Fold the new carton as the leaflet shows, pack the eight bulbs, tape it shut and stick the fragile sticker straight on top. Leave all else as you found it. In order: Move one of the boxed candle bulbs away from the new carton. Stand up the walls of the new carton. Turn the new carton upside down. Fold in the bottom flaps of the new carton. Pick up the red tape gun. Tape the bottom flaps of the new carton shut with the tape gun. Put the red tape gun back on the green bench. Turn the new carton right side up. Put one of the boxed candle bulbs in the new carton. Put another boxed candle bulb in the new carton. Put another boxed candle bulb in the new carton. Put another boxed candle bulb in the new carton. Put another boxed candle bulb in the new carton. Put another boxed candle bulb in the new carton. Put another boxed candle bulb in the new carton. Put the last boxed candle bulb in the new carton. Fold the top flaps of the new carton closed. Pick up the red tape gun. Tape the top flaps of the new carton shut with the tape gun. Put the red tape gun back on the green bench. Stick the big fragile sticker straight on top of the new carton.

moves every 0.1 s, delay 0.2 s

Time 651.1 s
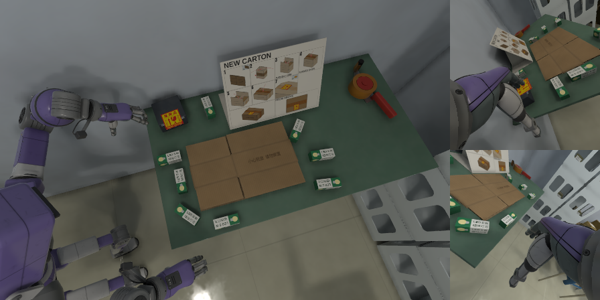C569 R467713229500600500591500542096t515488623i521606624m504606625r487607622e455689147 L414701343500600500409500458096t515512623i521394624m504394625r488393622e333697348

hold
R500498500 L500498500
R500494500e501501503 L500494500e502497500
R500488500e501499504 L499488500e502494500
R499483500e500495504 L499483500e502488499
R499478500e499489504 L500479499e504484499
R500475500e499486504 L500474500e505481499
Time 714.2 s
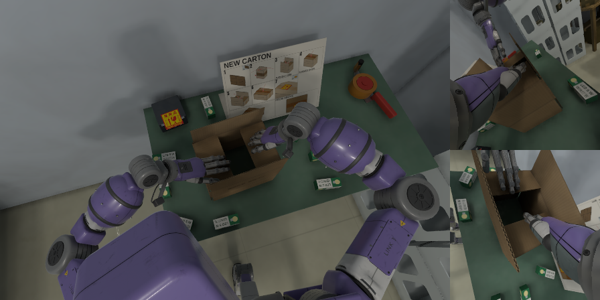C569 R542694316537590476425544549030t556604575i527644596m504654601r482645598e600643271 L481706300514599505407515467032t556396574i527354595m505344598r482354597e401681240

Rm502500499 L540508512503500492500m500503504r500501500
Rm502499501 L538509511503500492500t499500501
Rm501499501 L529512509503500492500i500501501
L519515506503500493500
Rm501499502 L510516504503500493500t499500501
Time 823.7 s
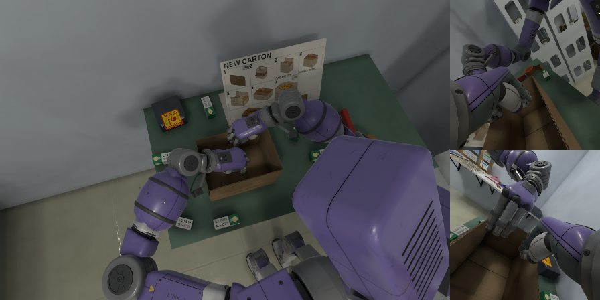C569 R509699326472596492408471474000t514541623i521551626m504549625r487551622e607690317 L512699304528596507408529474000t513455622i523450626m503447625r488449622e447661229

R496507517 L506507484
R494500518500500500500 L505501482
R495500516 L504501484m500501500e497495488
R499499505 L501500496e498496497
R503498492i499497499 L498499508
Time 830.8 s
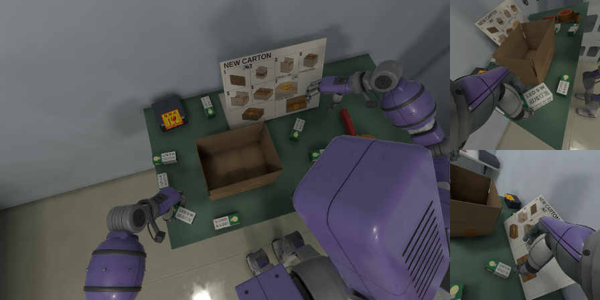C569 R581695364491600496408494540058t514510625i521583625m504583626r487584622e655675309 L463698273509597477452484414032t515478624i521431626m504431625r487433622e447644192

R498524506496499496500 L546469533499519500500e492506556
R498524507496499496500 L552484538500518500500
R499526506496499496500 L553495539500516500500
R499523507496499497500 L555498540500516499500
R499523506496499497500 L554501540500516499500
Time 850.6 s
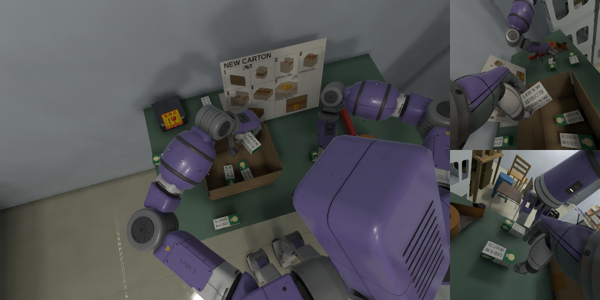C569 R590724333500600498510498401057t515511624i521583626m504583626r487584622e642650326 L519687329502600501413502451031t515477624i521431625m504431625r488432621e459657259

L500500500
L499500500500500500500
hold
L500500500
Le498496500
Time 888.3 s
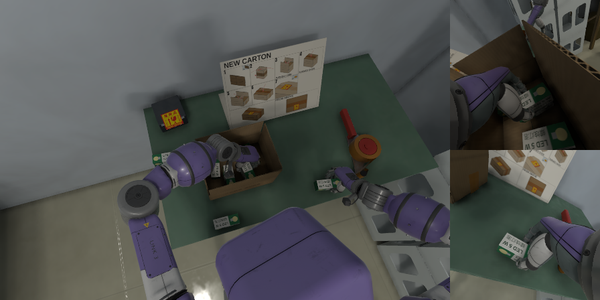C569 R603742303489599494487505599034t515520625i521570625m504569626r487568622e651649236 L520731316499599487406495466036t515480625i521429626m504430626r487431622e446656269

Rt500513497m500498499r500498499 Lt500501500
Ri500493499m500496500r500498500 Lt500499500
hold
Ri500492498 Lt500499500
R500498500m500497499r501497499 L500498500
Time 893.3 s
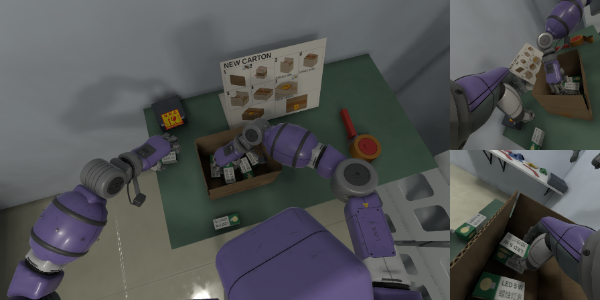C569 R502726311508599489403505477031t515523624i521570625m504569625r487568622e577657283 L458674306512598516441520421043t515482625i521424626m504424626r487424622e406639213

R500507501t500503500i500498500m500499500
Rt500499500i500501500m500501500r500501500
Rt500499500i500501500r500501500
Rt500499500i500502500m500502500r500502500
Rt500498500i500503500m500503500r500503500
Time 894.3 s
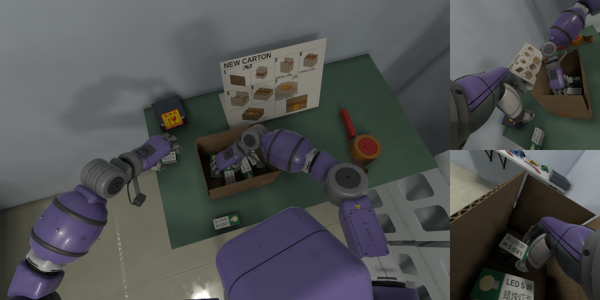C569 R501731311508599489403505477043t515517625i521576626m504575625r487576622e576660283 L458674305512598516441520421043t515482625i521424626m504424626r487424622e406639213

hold
R500496500 L499501501t500502500i500498500m500498500r500498500
R500476500 L494510504500496500500t500507500i500493500m500492500r500493500
R500454500 L489519508498491500500t500507500r500493500
R500442500e511464505 L487524510497488501500
R500441500e508463504 L487524511497488501500
R500440500e506465502 L486524511498489501500
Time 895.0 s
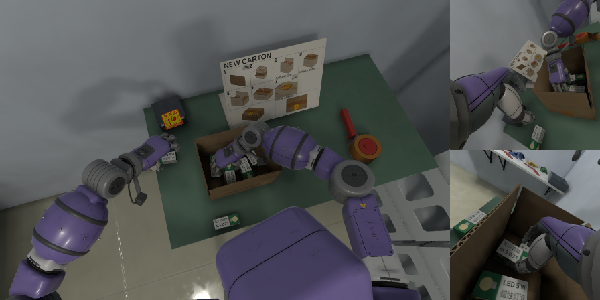C569 R501719311507599489403505477043t515517625i521576626m504576625r487576622e580651284 L455679308511598515448519417056t515488625i521418626m504417626r487417622e406639214

R503444499e508469500 L487524511498489501500
R519450500501505501500 L486524511498488501500
R537462501502512502500 L487525510497488501500
R555474502503518504500 L488524510497488501500
R563485500503520505500e573486476 L488522511498489501500
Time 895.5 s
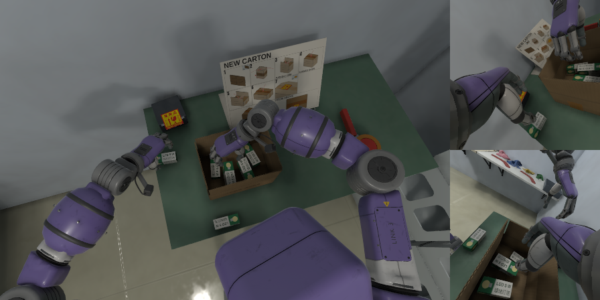C569 R506690311506599490402504482043t515517625i521576626m504576625r487576622e592635284 L447692313507599512466514407058t515489625i521417626m504416626r487416622e406641217

R567490500504522505500e574488467 L486524511498489501500
R566490500504522504500e566491462 L486524511498488501500
R566490500504521504500e561498457 L486524511498488501500
R566490500504521504500e555502453 L487524511498489501500
R568490500504522505500e550502448 L486524511497489501500
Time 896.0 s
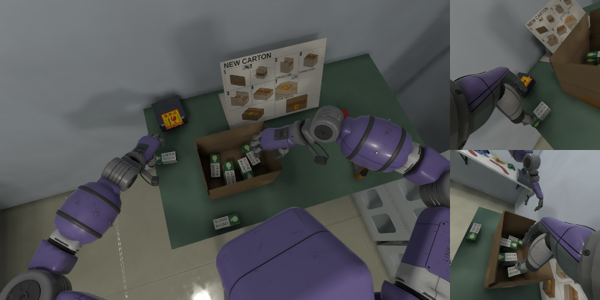C569 R538683312496600497402496519043t515517625i521576626m504576625r487576622e628630267 L441704319503600509486509401058t515489625i521417626m504416626r487416622e408642223

R567490500503522505500 L486524510497488501500
R566490500503521504500 L486523510498488501500
R566490500504521504500 L486525511498488501500
R565490500504521504500 L487523511498489501500e508505518
R561491500503520504500 L488522510498490501500
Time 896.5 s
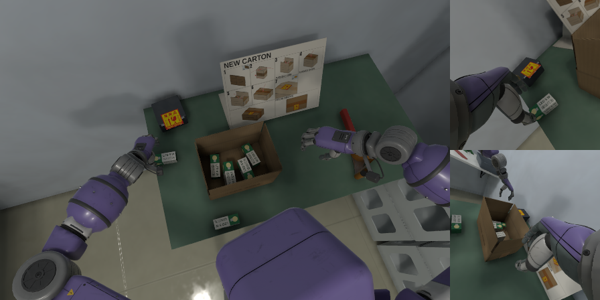C569 R573677313488599508418485555043t515517625i521576626m504576625r487576622e650634239 L433717324501600504507504400058t515489625i521417626m504416626r487416622e411645231

R540494500502513502500 L492514507499493501500
R515498500 L497506502499497500500
hold
R499500500500500500500
hold
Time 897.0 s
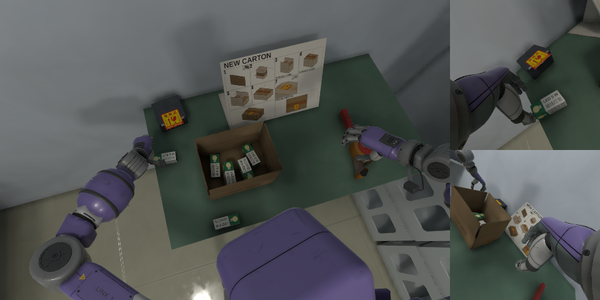C569 R593674313485598515433479571043t515517625i521576626m504576625r487576622e655638227 L429724327500600502519502402058t515489625i521417626m504416626r487416622e413647236

hold
hold
hold
L509515502
L517529503500501500500t500497500i500502500m500503500r500503500
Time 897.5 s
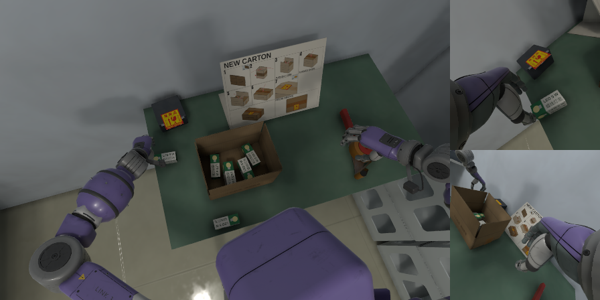C569 R593674313485598515433479571043t515517625i521576626m504576625r487576622e655638226 L429724327500600502519502402058t515489625i521417626m504416626r487416622e413647236

R500501501 L518538502t500495500i500501500m500501500
L510534502t500490499i500504499m500502499
L504527501t500499500i500500499m500501500
L501518500t500496500i500503500m500503500r500505500
L501510500t500500501m500502500r500502500
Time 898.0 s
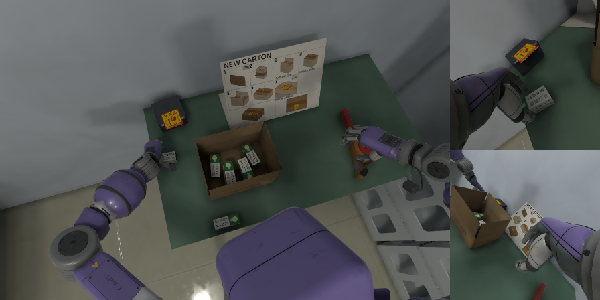C569 R593674313485598515433479571043t515517625i521576626m504576625r487576622e655638227 L435740328500600501518501402048t515482624i521420625m504419625r487419622e417654242

Lt500496500i500505500m500505500r500505500
L500500500t500496500i500505500m500505500r500505500
Lt500495500i500505500m500505500r500505500
Lt500496500i500505500m500505500r500505500
Lt500496500i500505500m500505500r500505500
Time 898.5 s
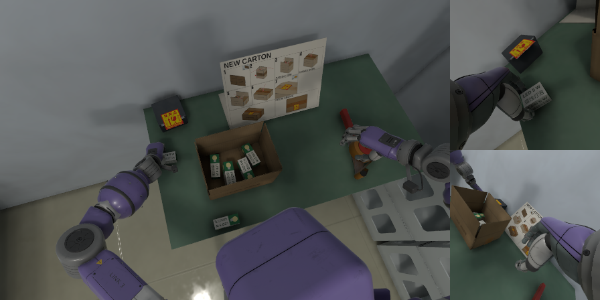C569 R593674313485598515433479571043t515517625i521576626m504576625r487576622e655638227 L435742328500600502518502402038t515479625i521426625m504425625r487426622e418656242

Lt500496500i500505500m500505500r500505500
Lt499500500i501500500m500505500r500502500
Lt500497499i500501500m500501500
Lt500492498i500503499r500501499
Lt501487497i499506499m500501499r500502499
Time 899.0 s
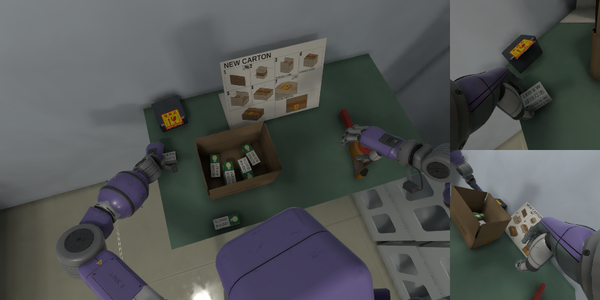C569 R593674313485598515433479571043t515517625i521576626m504576625r487576622e655638227 L435742328500600502518502402034t515478625i521429626m504430626r487430622e418656242

Lt500487497i500507498m500503498
Lr500501500
Lm500503499
hold
Lr501502500
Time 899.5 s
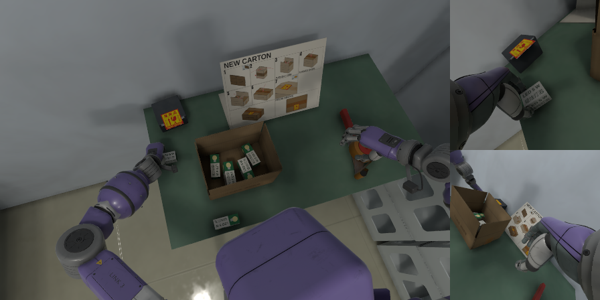C569 R593674313485598515433479571043t515517625i521576626m504576625r487576622e655638227 L435742328500600502518502402031t516476624i521430625m504430625r487430622e418656242

hold
R497497499498500499500t500499500i500502500m500502500r500502500 L500499500
R482482493491501494500t500493500i500507500m500508500r500507500 L500493500e498493500
R465466486484502488500e485471536 L500485500e497493500
R454460481480503484500 L499479500e495488496
R451465479480504483500 L499475499
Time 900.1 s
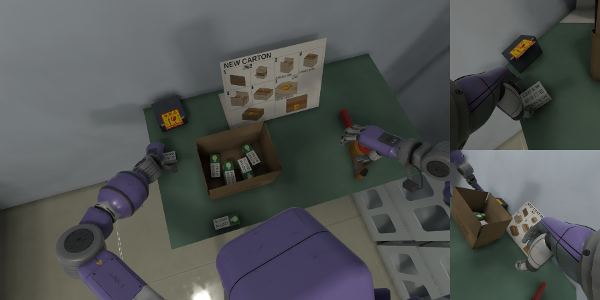C569 R588670311491599507433488573051t515514625i521580626m504580625r487581622e652633234 L435740328500600502518502402031t515476624i521430625m504429625r488430622e417654242

R446479476483506481500 L501470499500501500500
R444493473487508480500 L504467496500503500500
R443508472494509482500e450461537 L509464492502509500500
R445520473500510487500 L512464487503513499500
R450530474504509491500 L514464485504515499500
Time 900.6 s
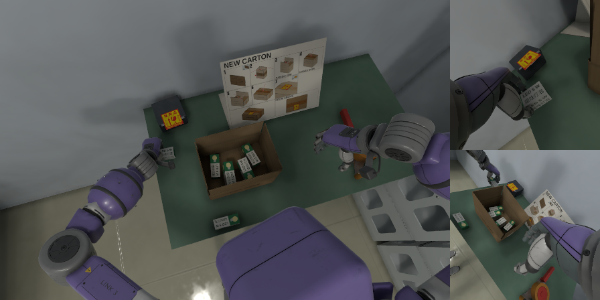C569 R563658297522595478445531577057t515511625i521583626m504583625r487583622e630610257 L436726327500600502515502401031t515476624i521430625m504429625r488430622e413647237

R454537476506508495500 L515465485503516499500
R456542477508508499500 L515464485503517499500
R458545478509507503500e453500523 L515464484503516498500
R461547478509507505500e450505522 L515464484504516498500
R465548480509507506500 L515465484504516499500
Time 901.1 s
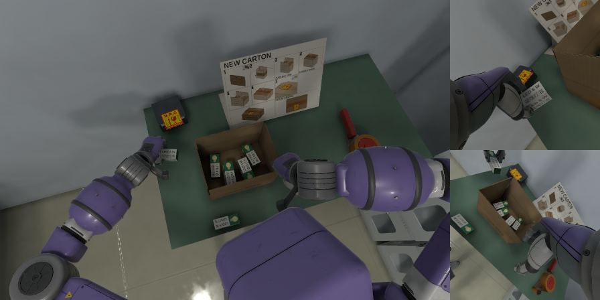C569 R539676285530594483461529587057t515511625i521583626m504584625r487583622e605605271 L444707320502600509487509401031t515476624i521430625m504430625r488430622e408642224

R467551482508506508500 L515464485503516499500
R470552483507505511500 L514465485503516499500
R472553483506505512500 L514465485503516499500r500503499
R472554483506505512500e467563518 L515465484503516499500
R472555483506505512500e475586513 L515464484503516499500
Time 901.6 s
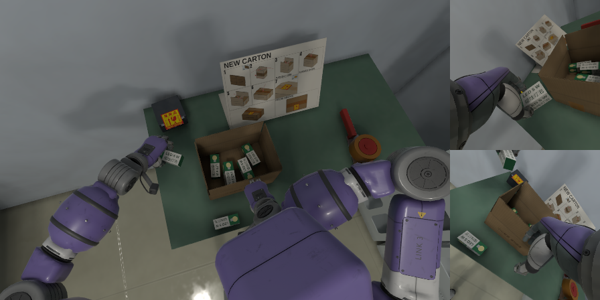C569 R521702275516598494467511594057t515511625i521583626m504584625r487583622e581619282 L452689312507599514460516410031t515476624i521430625m504430625r488430622e406640216

R474552484506505512500e483589505 L514467486503515499500
R484531490504504508500e491554499 L509479492502509499500
R494512497 L503492496
hold
hold
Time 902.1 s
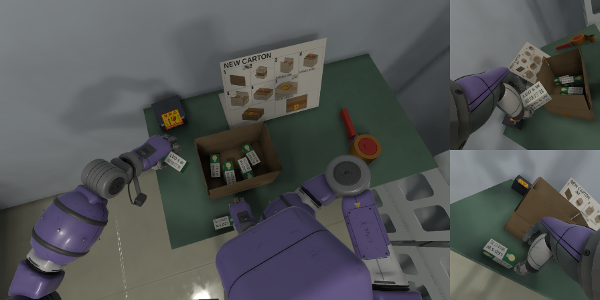C569 R508724268499600502474498596057t515510625i521583626m504584625r487583622e572649284 L458674306512598517441521422031t516476624i521430625m504430625r488431622e405639213

hold
R501500500
R501500500
R502500500
hold
hold
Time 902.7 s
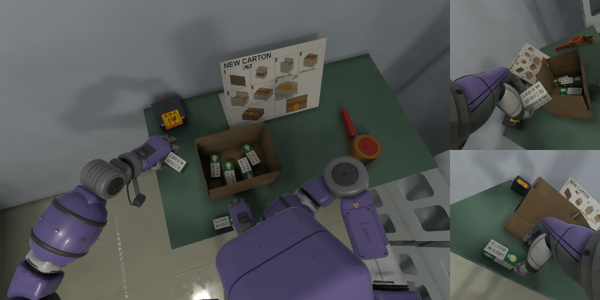C569 R509724268499600502474498597057t515510625i521583626m504584625r487583622e573649284 L458674305512598517442521421031t516476624i521430625m504430625r488431622e405639213

hold
R490515498500499500500e495522497
R482529496t500503500i500498500m500497500r500498500e489538493
R484537495t500505500m500499500e492546490
R490534497t500510499i500496500m500498500e500543487
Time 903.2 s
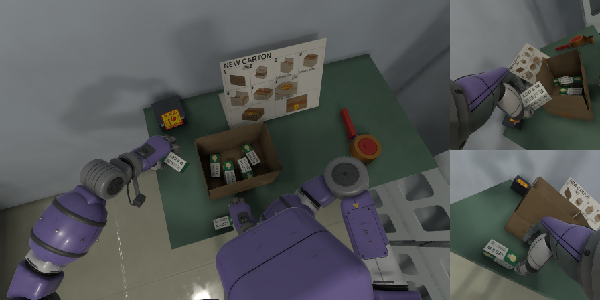C569 R507728268499600501473499596057t515511625i521583626m504584625r487583622e571657283 L458674305512598517442521421031t516476624i521430625m504430625r488431622e405639213

R496527498t500502500i500499500e507537488 L500500500500501500500
R499519499t500501500i500498500m500497500r500497500e509529489
R500510500t500503500i500495500m500495500r500495500e506516494
Rm500495500r500495500
Rt500504500i500494500m500495500r500494499
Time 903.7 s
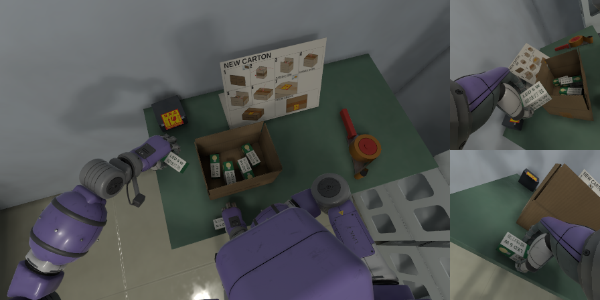C569 R503742266500600501473498596048t515517625i521579626m504580625r487580622e573674278 L458674305512598517441521422031t516476624i521430625m504430625r488431622e406639213

Rt500504500i500494500m500495500r500494499
Ri500494500m500495500r500494500
Rt500504500i500494500m500495500r500495500
Rt500499500i500499500m500495500r500495500
Rm500495500r500495500
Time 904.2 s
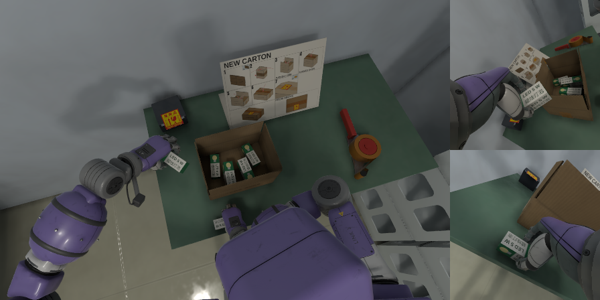C569 R503742267499600502473498596034t515522625i521571626m504572625r487571622e573674278 L458674305512598517441521422031t516476624i521430625m504430625r488431622e406639213

Rt500501500i500497500m501500500r501500500
Rt500508499i500495499r500499500
Rt500513497i500493498m500500499
Rt501514497i499492498m500497499
Rr500497499
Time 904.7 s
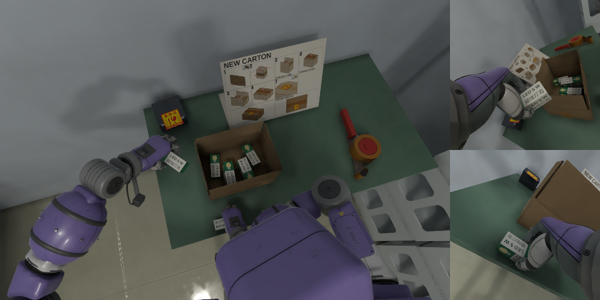C569 R503742267499600502473498596032t515522625i521569626m505570625r487569622e573674278 L458674305512598517441521422031t516476624i521430625m504430625r488431622e406639213

Rm500497499
Rt500512498
hold
hold
R500498500 L502500501
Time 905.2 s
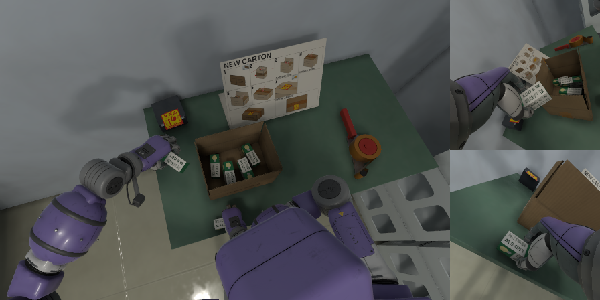C569 R503742267499600502473498596031t515522624i521569626m504569625r487568621e573674278 L458674305512598517441521422031t516476624i521430625m504430625r488431622e405639213

R500488500 L512502505499502501500
R501476501 L522505508499504501500
R505462503500500498500e504479509 L527506511499506502500e506491525
R510453507499499496500e507470511 L528507511499506502500
R521452514497498491500e517462512 L528506511499506502500
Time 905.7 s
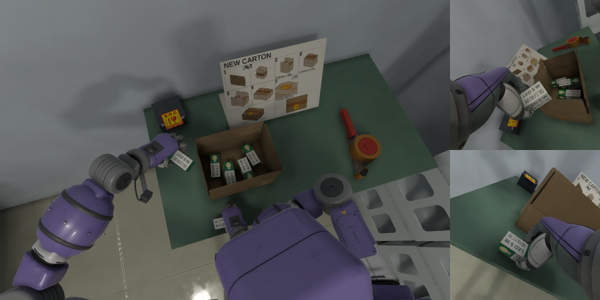C569 R504733267500600502473498596031t515522624i521569626m504569625r487568621e574669280 L465676308512598515437519425031t516476624i521430625m504430625r488431622e407637220

R533454521495497486500e526458511 L528507510498506502500
R539456525494496483500e530456508 L529506510498506502500
R541458526493496483500 L528506510498506502500
R542457526492496485500 L528506511499506502500
R544460525491496489500t499512497i500492498 L528507511499506502500
